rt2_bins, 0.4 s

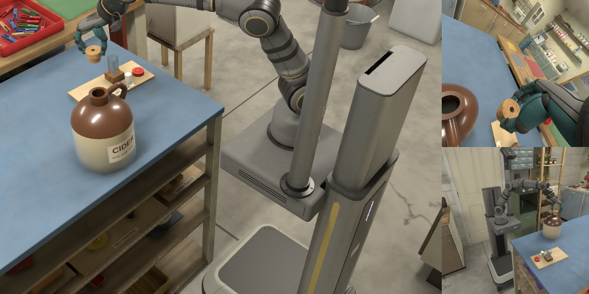R 510 312 288, 0 0 -100, 88 48 0, 34, tips 13 14 104, 18 61 105, 3 60 105. Base. Camera -471 1034 1099, 43 -57 -70, -77 -64 5

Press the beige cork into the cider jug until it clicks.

0 84 161 121 127 128 123 196 128 130 127 128 126 127 128 128 128 128 128 128
